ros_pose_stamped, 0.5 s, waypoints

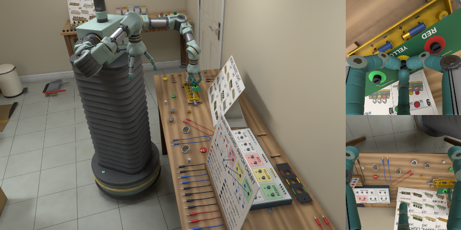R 371 -258 401, 0 0 -100, 0 100 0, 142, tips 0 -82 147, 71 41 147, -71 41 147. L 498 234 83, -1 2 -100, -49 87 3, 10, tips 0 14 132, 11 -7 132, -11 -5 132. Base. Camera 1000 -1351 1016, -31 75 -58, 93 36 -4
right_pose: {position: {x: 0.3710, y: -0.2580, z: 0.4015}, orientation: {x: 0.000, y: -1.000, z: -0.001, w: 0.001}}
right_gripper: {position: 0.1421}
right_thumb: {thumb_x: 0.0000, thumb_y: -0.0818, thumb_z: 0.1467}
right_index: {index_x: 0.0707, index_y: 0.0408, index_z: 0.1467}
right_middle: {middle_x: -0.0707, middle_y: 0.0408, middle_z: 0.1467}
left_pose: {position: {x: 0.4979, y: 0.2341, z: 0.0834}, orientation: {x: 0.253, y: -0.967, z: -0.013, w: 0.002}}
left_gripper: {position: 0.0098}
left_thumb: {thumb_x: 0.0000, thumb_y: 0.0137, thumb_z: 0.1320}
left_index: {index_x: 0.0111, index_y: -0.0065, index_z: 0.1316}
left_middle: {middle_x: -0.0109, middle_y: -0.0052, middle_z: 0.1324}
base: {forward: 0.0000, left: 0.0000, turn_left: 0.000}

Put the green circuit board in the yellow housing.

right_pose: {position: {x: 0.3708, y: -0.2586, z: 0.4014}, orientation: {x: 0.000, y: -1.000, z: 0.000, w: 0.001}}
left_pose: {position: {x: 0.4845, y: 0.2207, z: 0.0599}, orientation: {x: 0.248, y: -0.968, z: -0.033, w: 0.002}}
left_gripper: {position: 0.0000}
left_thumb: {thumb_x: 0.0000, thumb_y: 0.0117, thumb_z: 0.1306}
left_index: {index_x: 0.0072, index_y: -0.0039, index_z: 0.1292}
left_middle: {middle_x: -0.0073, middle_y: -0.0036, middle_z: 0.1303}
base: {forward: -0.0001, left: 0.0002, turn_left: 0.000}
